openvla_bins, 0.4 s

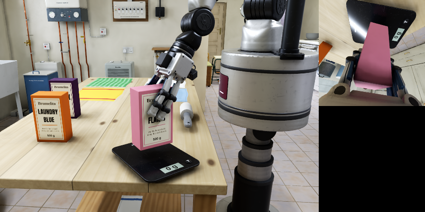R -19 4 708, -47 88 -2, 50 25 -83, 55. Camera 367, 0 -96 -29

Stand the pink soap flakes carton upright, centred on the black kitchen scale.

127 149 134 128 128 128 97
